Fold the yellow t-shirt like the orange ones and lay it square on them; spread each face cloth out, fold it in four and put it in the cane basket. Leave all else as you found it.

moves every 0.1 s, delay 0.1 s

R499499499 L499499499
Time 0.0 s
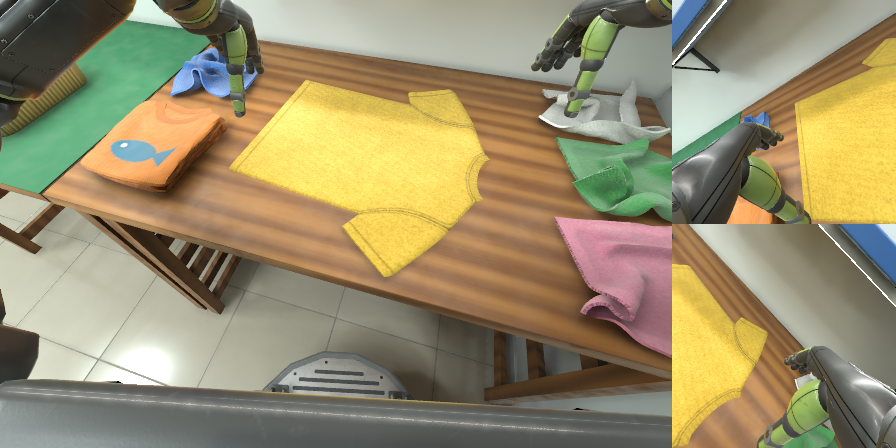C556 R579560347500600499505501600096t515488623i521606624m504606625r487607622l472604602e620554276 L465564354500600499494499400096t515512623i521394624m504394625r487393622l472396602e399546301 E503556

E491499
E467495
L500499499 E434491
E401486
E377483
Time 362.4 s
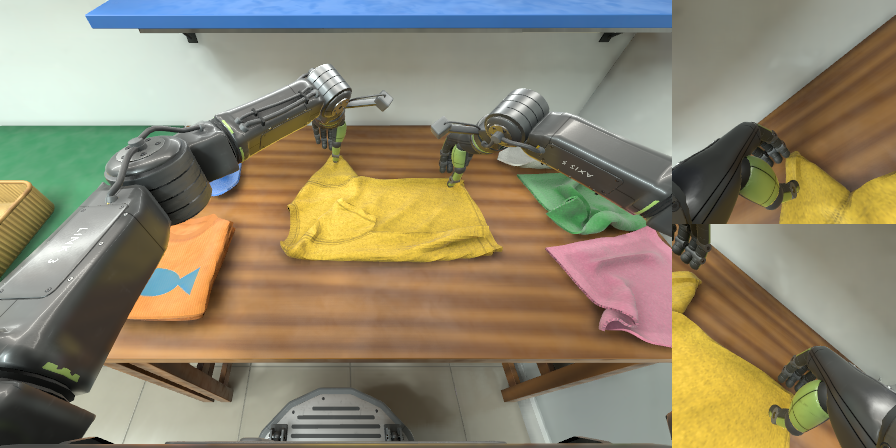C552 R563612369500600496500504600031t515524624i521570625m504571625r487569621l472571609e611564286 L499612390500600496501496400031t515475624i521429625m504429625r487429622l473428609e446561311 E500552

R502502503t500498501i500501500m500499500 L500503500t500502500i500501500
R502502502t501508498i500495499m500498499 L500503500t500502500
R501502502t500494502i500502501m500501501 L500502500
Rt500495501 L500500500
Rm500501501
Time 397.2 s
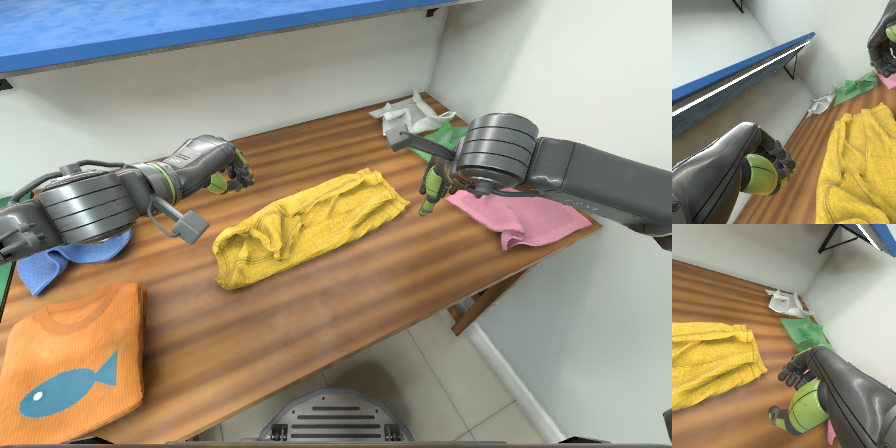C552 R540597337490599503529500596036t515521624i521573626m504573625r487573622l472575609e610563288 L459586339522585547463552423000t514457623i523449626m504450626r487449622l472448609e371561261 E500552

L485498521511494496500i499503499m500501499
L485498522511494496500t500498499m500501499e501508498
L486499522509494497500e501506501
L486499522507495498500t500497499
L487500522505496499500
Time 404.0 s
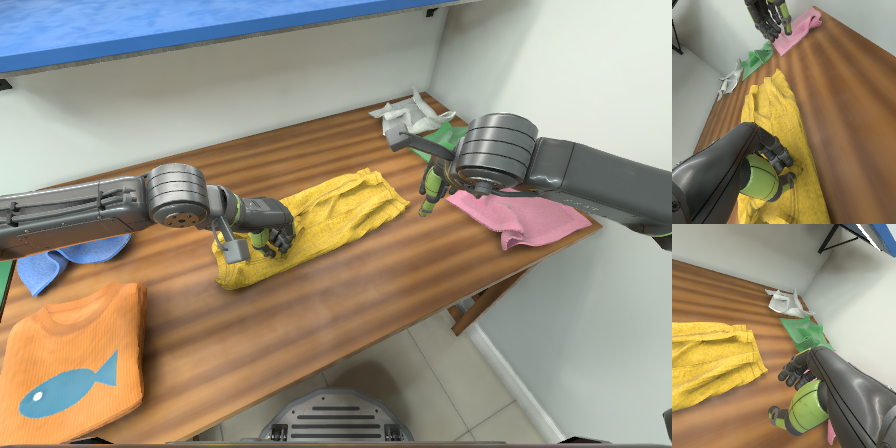C552 R540597337490599504529500596036t515521624i521573626m504573625r487573622l472575609e610563288 L472616322497600498424497436005t515465624i521443625m504447625r487446622l472445610e383562281 E500552

Lt500495500i500505500m500505500r500505500
Lt500494500i500506500r500504500
Lt500492500i500507499m500504499
Lt501488497i499506498m500505498
Lt503472488i498515494m501510495
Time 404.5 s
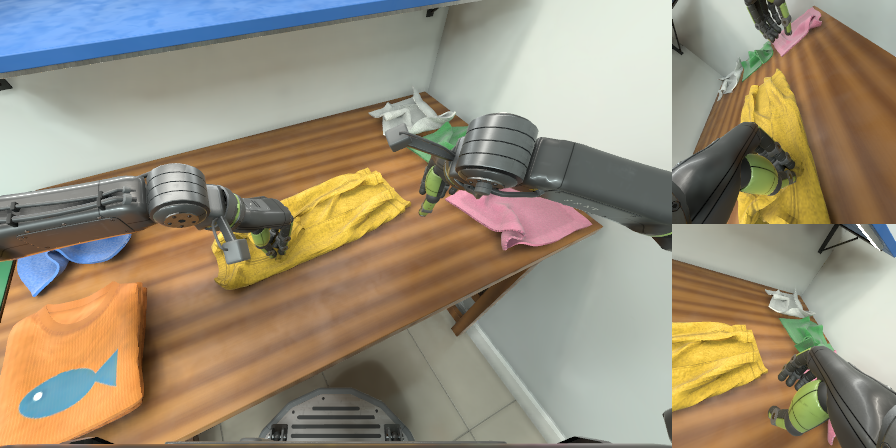C552 R540597337490599504529500596036t515521624i521573626m504573625r487573622l472575609e610563288 L472616322497600498424497436000t515463626i522448626m504450627r487452622l472451610e383562281 E500552

Lt505458477i497522489m502514492
Lt506455473i496525487m502515491
Lt505460476
hold
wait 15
L499496500501499499500
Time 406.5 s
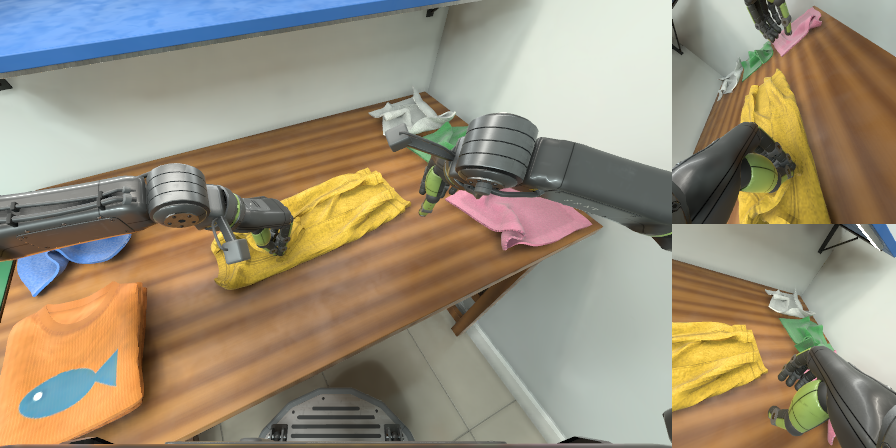C552 R540597337490599504529500596036t515521624i521573626m504573625r487573622l472575609e610563288 L472616322497600498424497436000t516456624i522451625m503449627r487453622l472451610e383562281 E500552

L498492501501498498500
L497488502503498497500
L496485502504497496500
L496484502504497495500
L496484503504497495500e492493490
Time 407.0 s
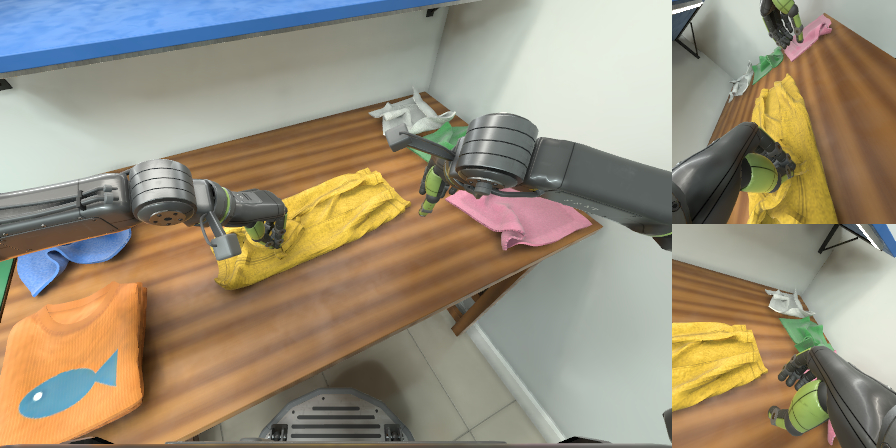C552 R540597337490599503529500596036t515521624i521573626m504573625r487573622l472575609e610563288 L470611324503600502426504432000t516456624i522451625m503449627r487453622l472451610e380561278 E500552

L496484503504497496500
L496484503504496496500
L496486502504497496500
L497488501503498497500
L497491501502498497500
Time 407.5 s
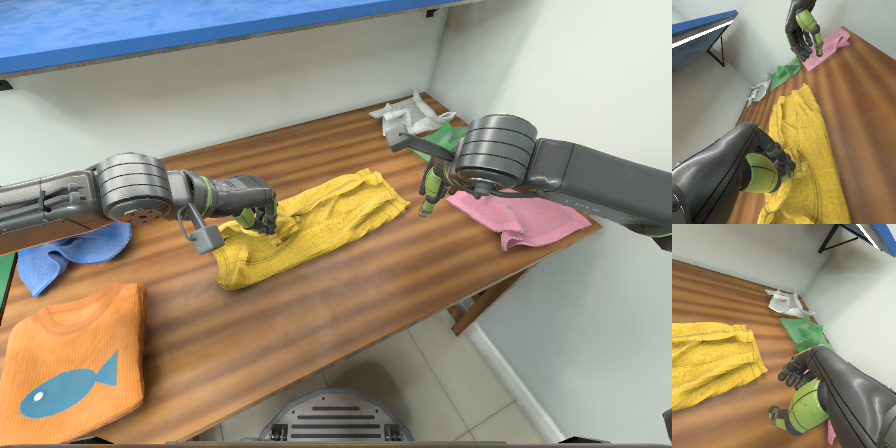C552 R540597337490599503529500596036t515521624i521573626m504573625r487573622l472575609e610563288 L468603326510599510431514429000t516456624i522451625m503449627r487453622l472451610e377559273 E500552

L498493501502498498500
hold
L500498499
hold
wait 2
L497495503502499499500
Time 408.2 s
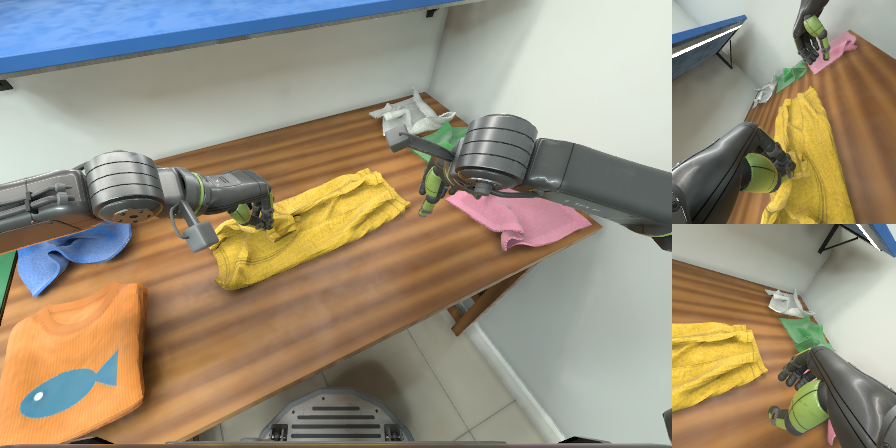C552 R540597337490599503529500596036t515521624i521573626m504573625r487573622l472575609e610563288 L468601326512599512433517428000t515456624i522451625m503449627r487453622l472451610e376558271 E500552

L494491506504497497500
L490488510506495495500
L487486514507494494500
L485486516508494494500
L485487517508494494500
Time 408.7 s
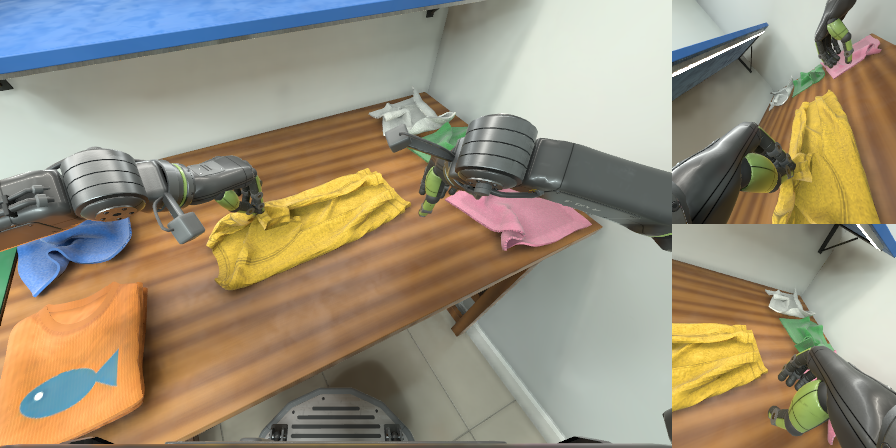C552 R540597337490599504529500596036t515521624i521573626m504573625r487573622l472575609e610563288 L463596333518596523440529425000t515456624i522451625m503449627r487453622l472451610e373558267 E500552

L486490517507494495500
L486493518507494495500
L487497518508494495500
L486499519507494496500
L486499520507494496500
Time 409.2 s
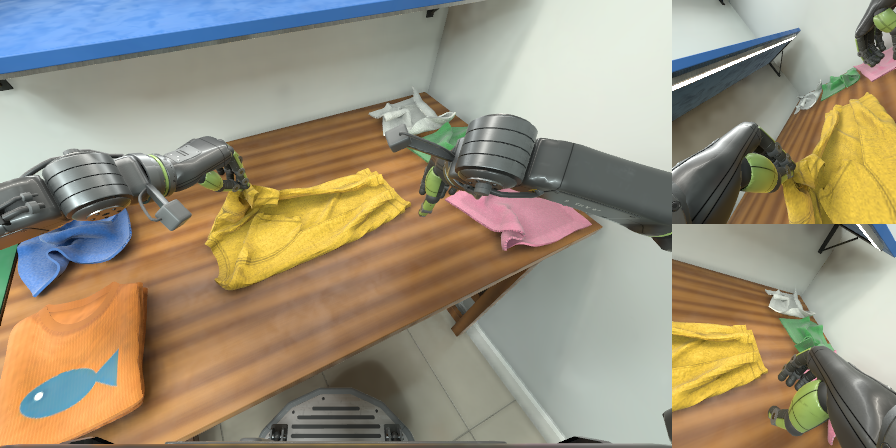C552 R540597337490599503529500596036t515521624i521573626m504573625r487573622l472575609e610563288 L455592343524590538452545424000t515456624i522451625m503449627r487453622l472451610e371559261 E500552

L486500520508494496500
L486502519507495496500
L487501520506495497500
L488501520504495498500
L488502520502496499500
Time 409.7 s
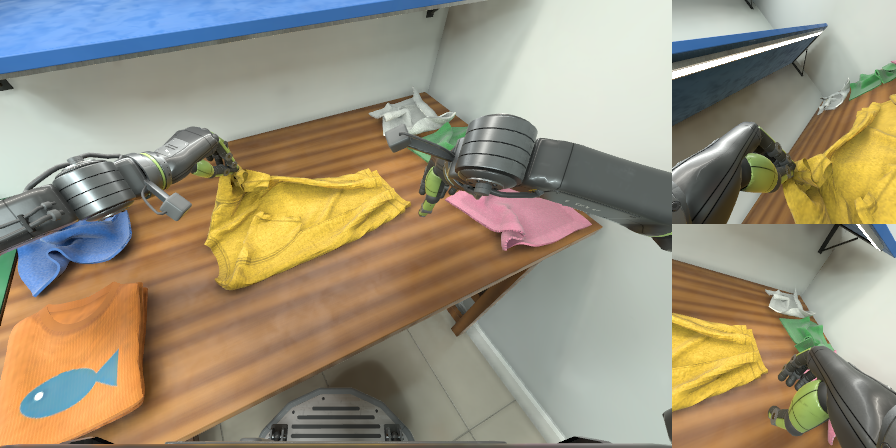C552 R540597337490599504529500596036t515521624i521573626m504573625r487573622l472575609e610563288 L448593355525583550463556426000t515456624i522451625m503448628r487453622l472451610e371563260 E500552

L489504519501496500500
L490507518499496501500
L491511518497496502500e505500512
L491514518497496502500e506501513
L492514516496496502500
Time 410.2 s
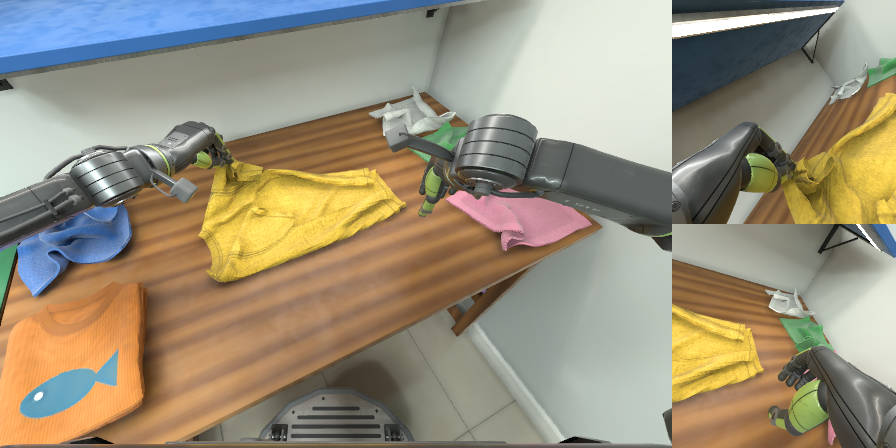C552 R540597337490599504529500596036t515521624i521573626m504573625r487573622l472575609e610563288 L442598366521584550468554422000t515456624i522451625m503448628r487453622l472451610e373565265 E500552

L494513513495497502500
L496510509496498502500
L498507506497499501500
L499503503
hold
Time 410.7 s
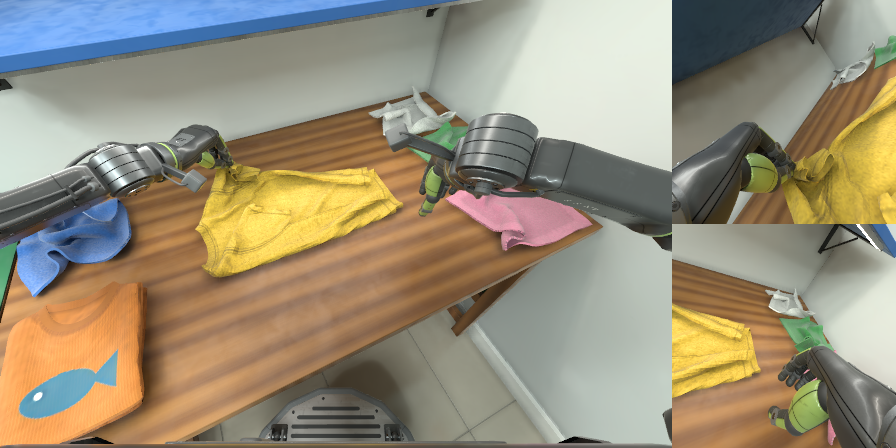C552 R540597337490599504529500596036t515521624i521573626m504573625r487573622l472575609e610563288 L439604372516588545470548417000t515456624i522451625m503448628r487453622l472451610e376565270 E500552

L500498499500500501500
hold
L501499499500500500500
hold
hold
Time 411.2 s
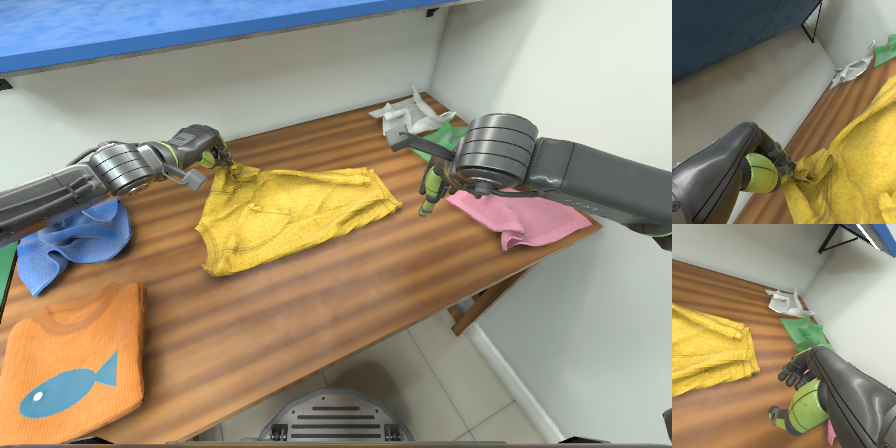C552 R540597337490599504529500596036t515521624i521573626m504573625r487573622l472575609e610563288 L439604372516588544470547417000t515456624i522451625m503448628r487453622l472451610e376565271 E500552

L500498499
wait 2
L501498498
L502495496
L504492492
L506488488
L507487484
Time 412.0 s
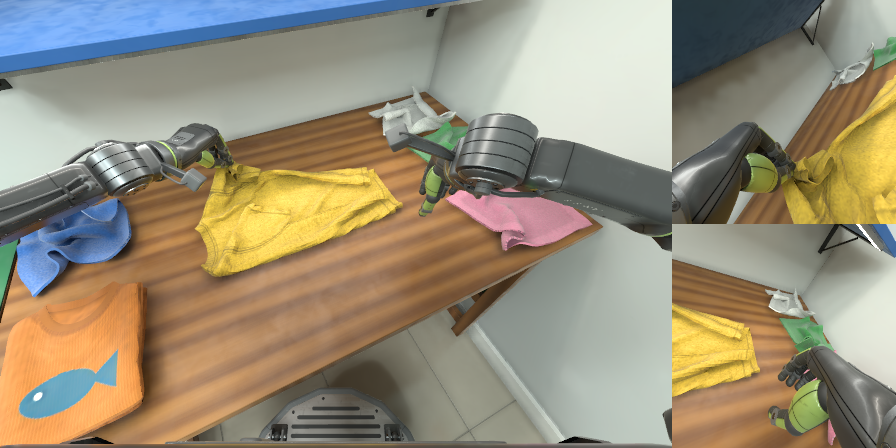C552 R540597337490599503529500596036t515521624i521573626m504573625r487573622l472575609e610563288 L440602370516588544470547417000t515456624i522451625m503448628r487453622l472451610e376564270 E500552

L507488483499500500500
L508491482
L509494482
L509498482499500500500
L510500481497500501500
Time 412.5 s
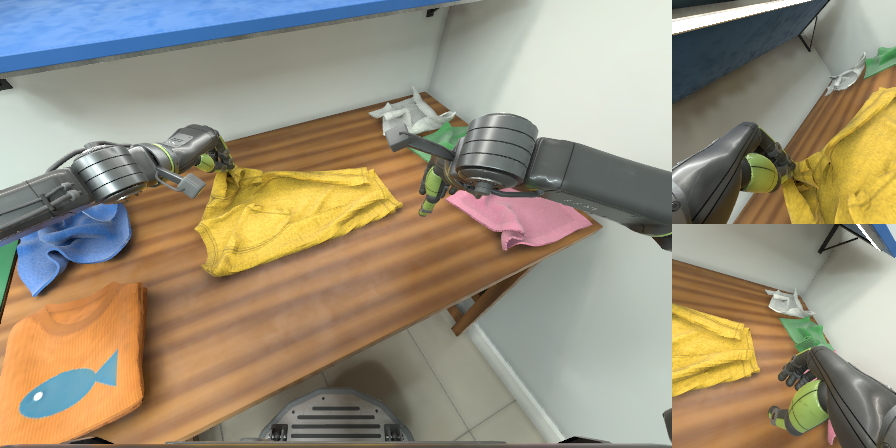C552 R540597337490599504529500596036t515521624i521573626m504573625r487573622l472575609e610563288 L444598361516588544470547417000t515456624i522451625m503448628r487453622l472451610e374563266 E500552

L510500480496501501500
L510501480495501502500
L509503481494500502500
L509504482494500502500e500495502
L509506482495500502500
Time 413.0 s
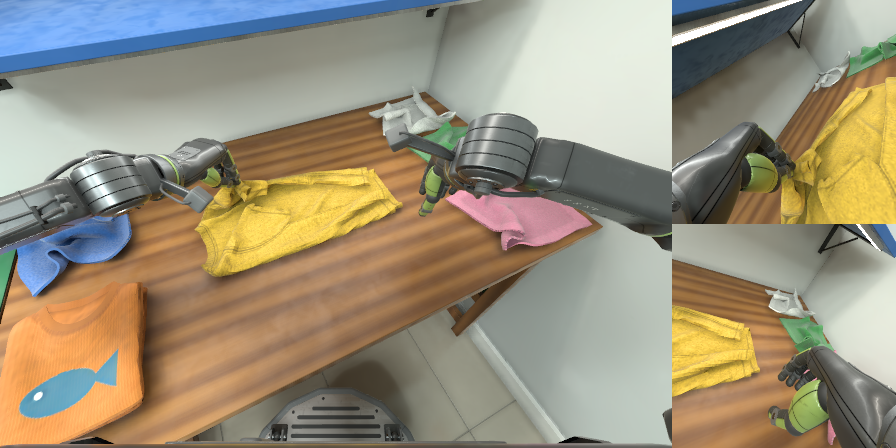C552 R540597337490599503529500596036t515521624i521573626m504573625r487573622l472575609e610563288 L449599350514592536468538413000t515456624i522451625m503449627r487453622l472451610e373562265 E500552

L509508483495500502500
L509511484494500502500
L508513486494500502500
L506514487494500502500
L505513489495500502500
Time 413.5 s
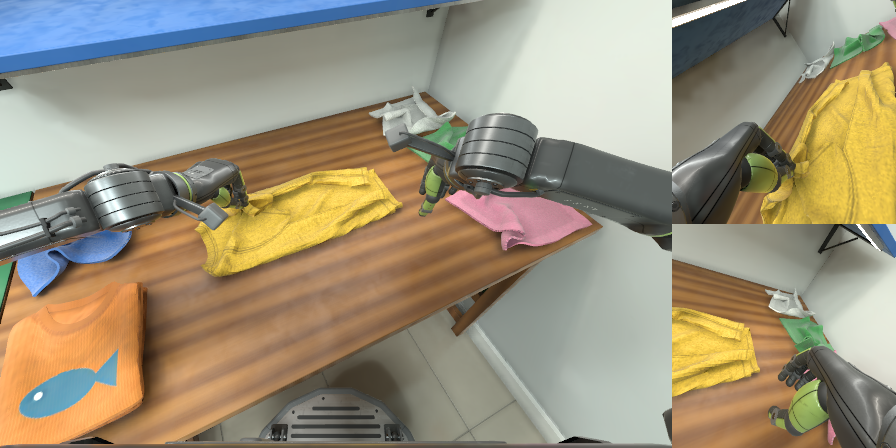C552 R540597337490599503529500596036t515521624i521573626m504573625r487573622l472575609e610563288 L453606342510596526467528410000t515456624i522451625m503449627r487453622l472451610e374563267 E500552

L505512492496500502500
L503510495496500502500
L502507497
L501503498
hold
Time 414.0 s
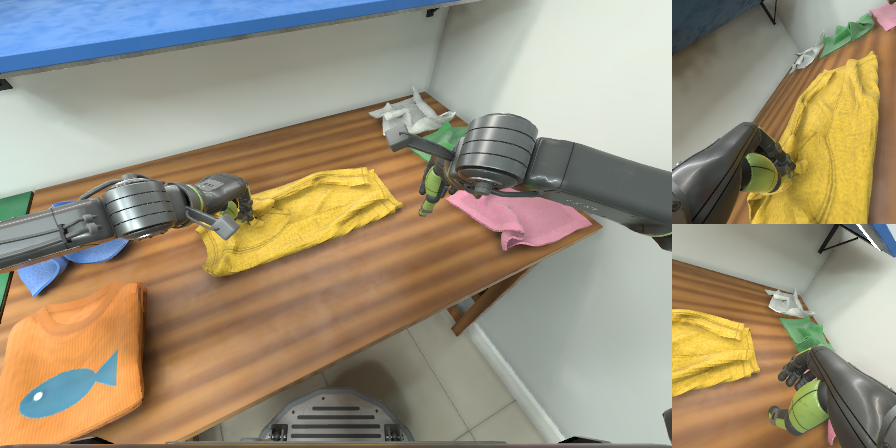C552 R540597337490599503529500596036t515521624i521573626m504573625r487573622l472575609e610563288 L455611338507598520467521408000t515456624i522451625m503449627r487453622l472451610e375564269 E500552

L500499499500500500500
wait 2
L501499498499500500500
L502499497498500501500
L502500497498500501500
L503502496497500501500
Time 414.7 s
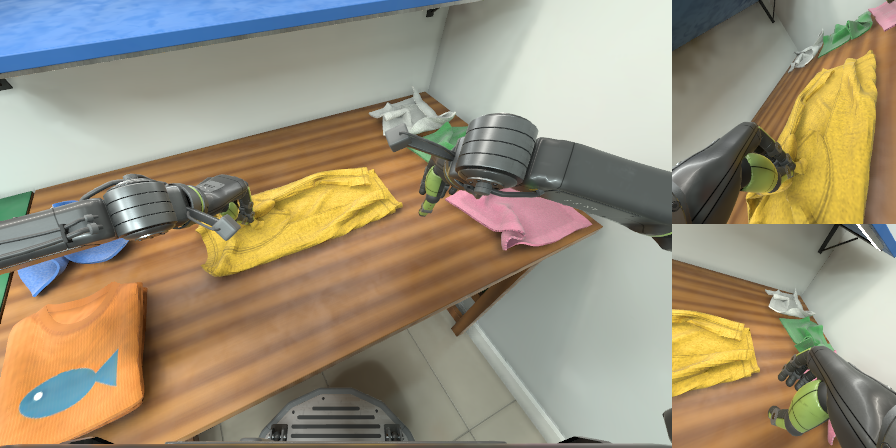C552 R540597337490599504529500596036t515521624i521573626m504573625r487573622l472575609e610563288 L455612338507598518466519408000t515456624i522451625m503449627r487453622l472451610e376564270 E500552

L503502496497500501500
L503501496498500501500
L502500497498500501500
L501500498
hold
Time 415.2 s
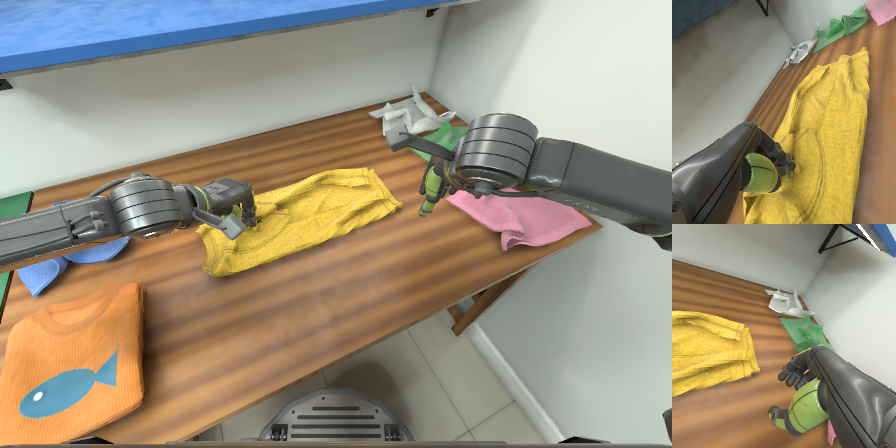C552 R540597337490599504529500596036t515521624i521573626m504573625r487573622l472575609e610563288 L456613336505599513466514407000t515456624i522451625m503449627r487453622l472451610e377565271 E500552

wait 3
L501499499t505466480i497519490m502513492r500498500l499498500
Lt502487493i499502498m501499497r500489501l498490501
Lt500514500i500484501m501486498r498479501l499480501
Lt499524501i500482500m501484499r499478500l501478500
Lt499528502i499483500m501485499r501486499l502486499
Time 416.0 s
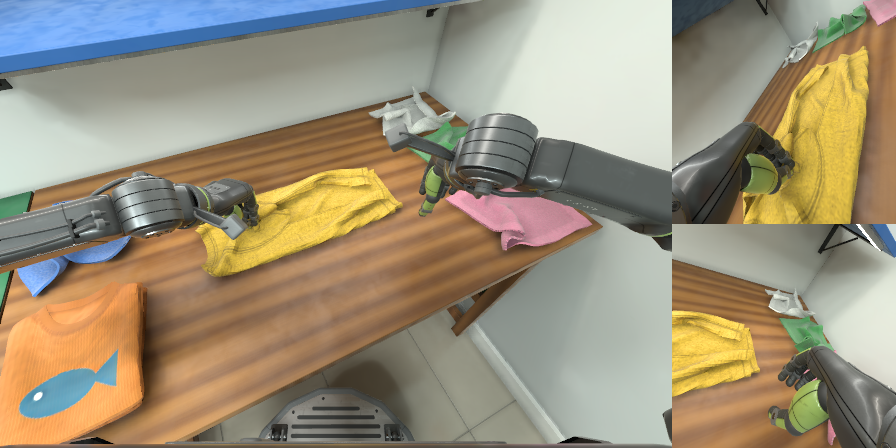C552 R540597337490599504529500596036t515521624i521573626m504573625r487573622l472575609e610563288 L456613336505599513466514407000t516455622i522446626m504444626r487442622l471441611e377565272 E500552

Lt499516501i498484499m500486499r502493499l502494499
Lt500504500i498489498m500489498l500497499
Li499492498
hold
Li500499500m500500501
